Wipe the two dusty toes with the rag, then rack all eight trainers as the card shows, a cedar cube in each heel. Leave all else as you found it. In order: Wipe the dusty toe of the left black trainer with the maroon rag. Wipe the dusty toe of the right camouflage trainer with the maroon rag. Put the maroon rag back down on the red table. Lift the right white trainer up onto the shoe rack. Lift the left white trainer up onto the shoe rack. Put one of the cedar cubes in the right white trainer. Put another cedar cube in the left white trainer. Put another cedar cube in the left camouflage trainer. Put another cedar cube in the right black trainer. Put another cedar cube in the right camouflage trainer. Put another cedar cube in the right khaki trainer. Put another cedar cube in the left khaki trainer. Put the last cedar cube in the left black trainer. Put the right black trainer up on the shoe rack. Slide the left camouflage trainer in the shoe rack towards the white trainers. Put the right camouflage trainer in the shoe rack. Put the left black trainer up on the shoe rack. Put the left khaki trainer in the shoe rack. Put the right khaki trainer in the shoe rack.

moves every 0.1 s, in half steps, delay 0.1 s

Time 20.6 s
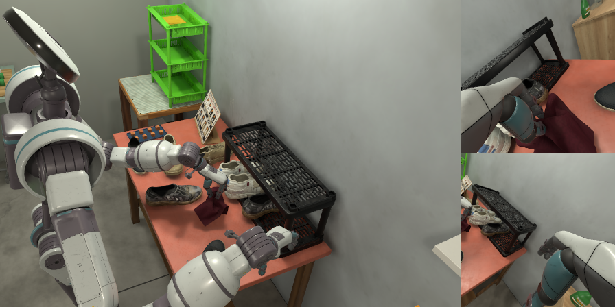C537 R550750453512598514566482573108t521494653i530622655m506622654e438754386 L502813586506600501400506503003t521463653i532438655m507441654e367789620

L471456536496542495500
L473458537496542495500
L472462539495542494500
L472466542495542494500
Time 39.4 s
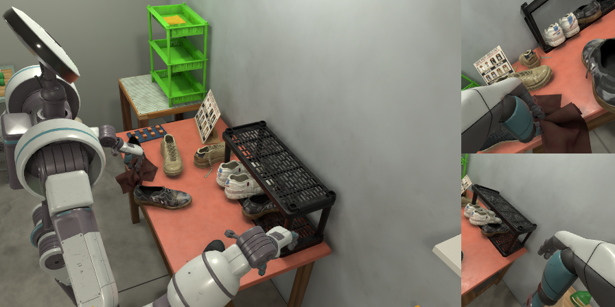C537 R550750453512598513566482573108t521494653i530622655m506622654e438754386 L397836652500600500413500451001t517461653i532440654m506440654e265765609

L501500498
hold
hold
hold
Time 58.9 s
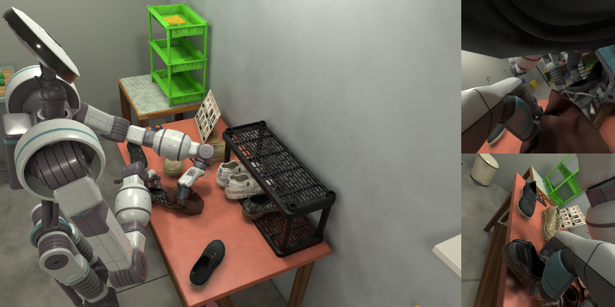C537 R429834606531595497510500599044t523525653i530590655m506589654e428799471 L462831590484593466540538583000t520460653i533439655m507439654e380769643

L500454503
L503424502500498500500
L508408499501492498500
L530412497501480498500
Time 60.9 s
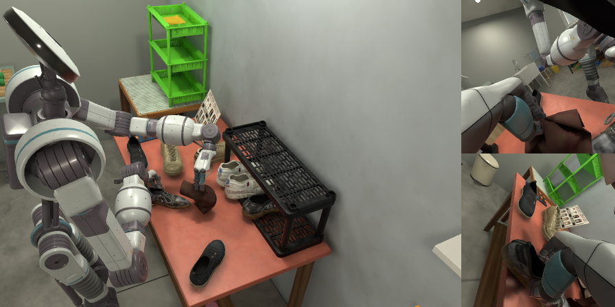C537 R429834606531595497510500599044t523525653i530590655m506589654e428799471 L483805587497594467511533594000t519460653i533440654m507439654e383764646

hold
hold
hold
hold
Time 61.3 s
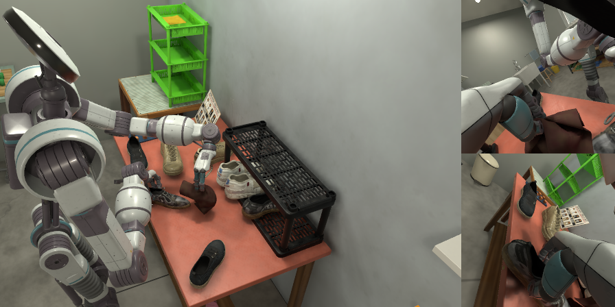C537 R429834606531595497510500599044t523525653i530590655m506589654e428799471 L483805587497594467511533594000t519460653i533440654m507439654e383764646

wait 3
Rt501530493i500480495m500490497
Rt500524495i500485497m500494498
Rt499506499i500499499m500504500
Rt498490500i500512500m500514500
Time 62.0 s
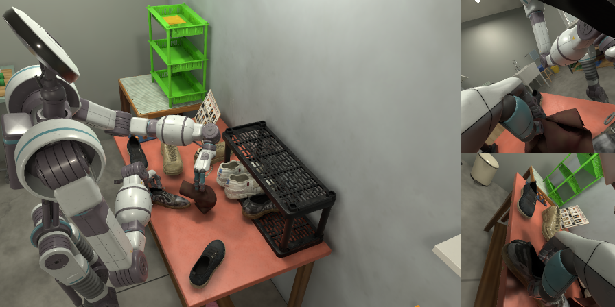C537 R429835606531595497510500599045t523525653i530590655m506589654e428799471 L483805587497594467511533594000t519460653i533440654m507439654e383764646

Rt498485500i500515500m500516500
Rt498483500i500515500m500514500
Rt499490500i500507500m500506500
Rt500498500i500501500m500501500
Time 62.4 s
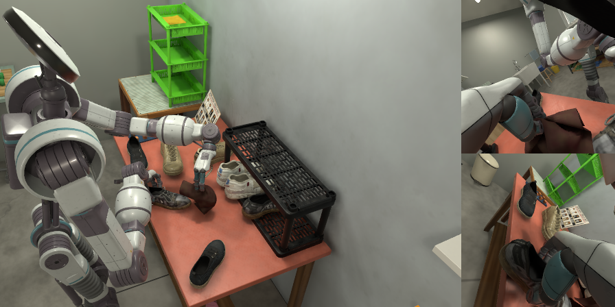C537 R429834606531595497510500599072t521512653i530605655m506605654e428799471 L483805587497594467511533594000t519460653i533440654m507439654e383764646

hold
hold
hold
L480496518500506500500
L457490538499516502500
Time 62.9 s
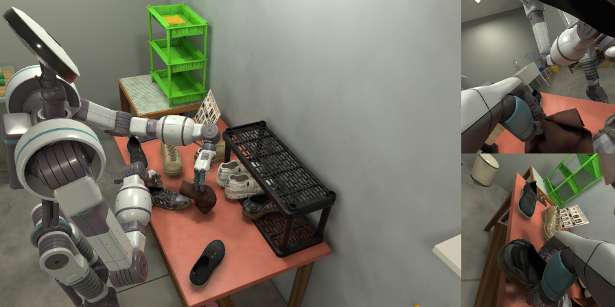C537 R429834606531595497510500599076t521510653i530606655m506606654e428799471 L483805587497594467511533594000t519460653i533440654m507439654e383764646

L438488559497528500500
Rt500501500 L428490569496536502500
L424504571496540502500e482474532
L423522565496540502500e485462538
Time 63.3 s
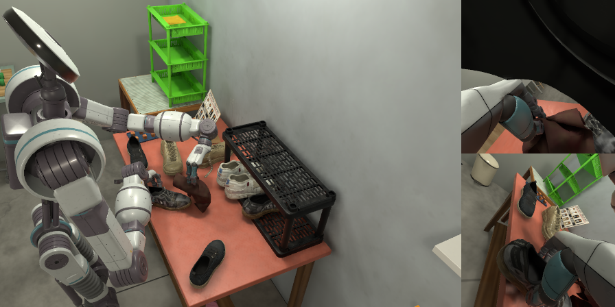C537 R429834606531595497510500599076t521509653i530606655m506606654e428799471 L472803598491594467527534590000t520460653i533439654m507440654e379761651

L433554541498534503500e490472527
Ri500499500 L449578515498526503500e502480514
Rt500502500 L468594489499516504500e511502495
Rt500501500 L486584478e512516484
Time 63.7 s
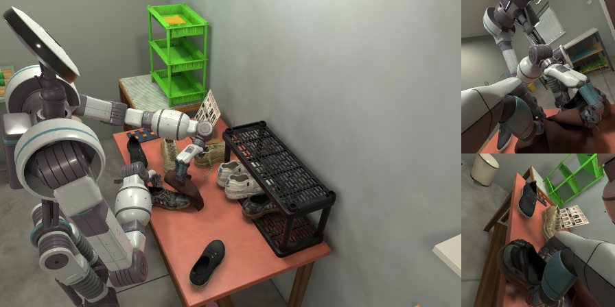C537 R429834606531595497510500599076t521510653i530606655m506606654e428799471 L459810607484593467545536582000t520460653i533439654m507440654e376756656

L496566475
L497546483
Rt500501500 L497522493
hold
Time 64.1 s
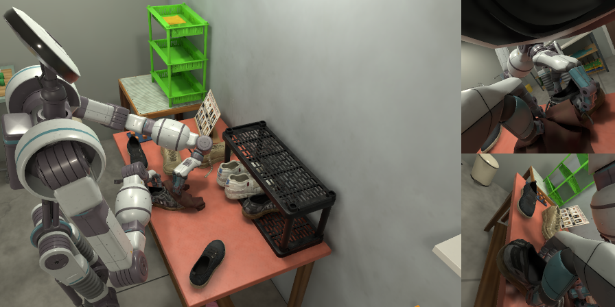C537 R429834606531595497510500599076t521510653i530606655m506606654e428799471 L456826603481593468548538579000t520460653i533439654m507440654e378759653

hold
L501504498
Rt499502500
hold
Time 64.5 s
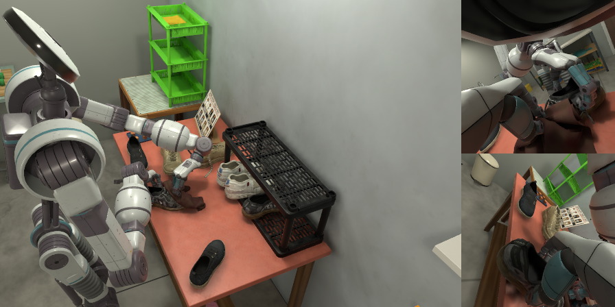C537 R429834606531595497510500599076t522510653i530606655m506606654e428799471 L456827602481593468548537579000t520460653i533439654m507440654e378759653

hold
hold
L500502500
Rt498503500
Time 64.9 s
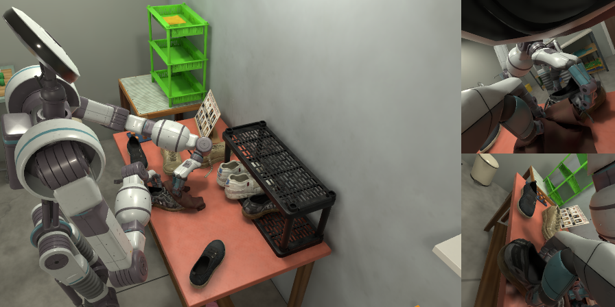C537 R429834606531595497510500599076t522509653i530606655m506606654e428799471 L456828602481593468548537579000t520460653i533439654m507440654e378760653

hold
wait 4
L486500499
Rt498504500i500499499 L462496502
Rt497504500 L471500499
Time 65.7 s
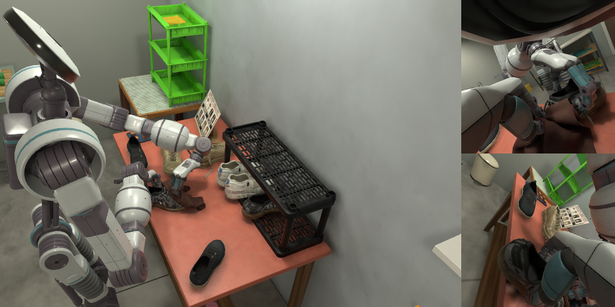C537 R429834606531595497510500599076t522509653i530606655m506606654e428799471 L454827602481593468548537579000t520460653i533439654m507440654e377760653

L510510493
L549516484
L564512480
Ri501499501 L533502485
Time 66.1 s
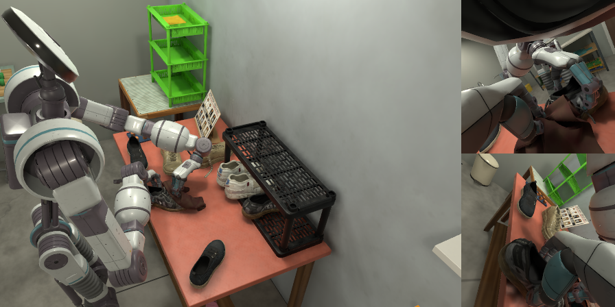C537 R428834606531595497510500599076t520510653i530606654m506606654e428799471 L457828600481593468548537579000t520460653i533439654m507440654e378760652

Rt499504500 L484492495
L444490506
Ri500497500 L433494508
Rt499504500 L464504501
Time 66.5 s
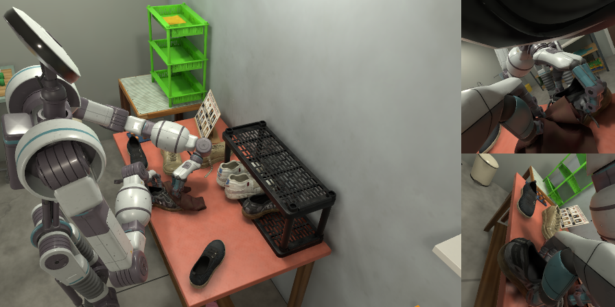C537 R429834606531595497510500599076t521510653i531607655m506606654e428799471 L454827600481593468548537580000t520460653i533439654m507440654e377761652

Ri499497500 L514514491
L550516482
L564512480
L533502485
